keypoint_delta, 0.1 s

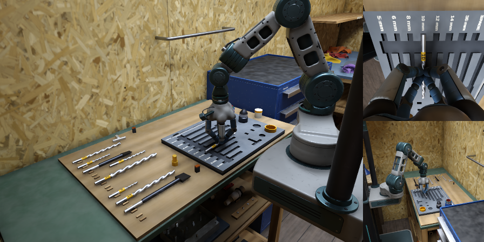R 139 506 926, 5 100 5, 4 -5 100, 6, tips 0 -13 156, 12 0 156, 0 12 156, -13 0 156. Base. Camera 567, -1 42 91, 100 3 0

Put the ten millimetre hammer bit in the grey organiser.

R500508500500500506500500495t500518489i472500480m500473481r528500481 B500500500
